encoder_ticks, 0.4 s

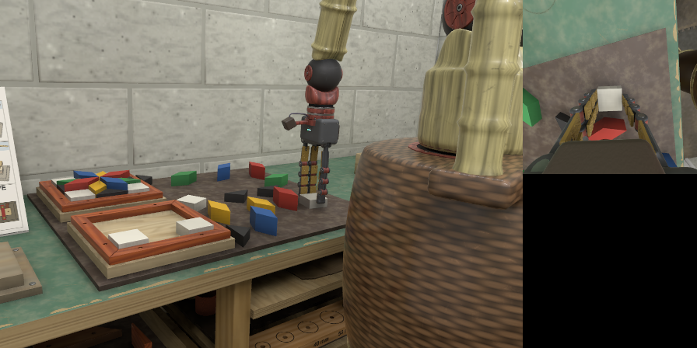R joints 24 14 45 104 2 16 86, 448 -178 903, 0 0 -100, -92 39 0, 48. Torso joints 343. Base. Camera -138 673 1186, 65 -73 -23, -74 -67 5
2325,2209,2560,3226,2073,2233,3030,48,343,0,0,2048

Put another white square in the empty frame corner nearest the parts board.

2324,2169,2541,3250,2070,2267,3035,40,343,0,0,2048
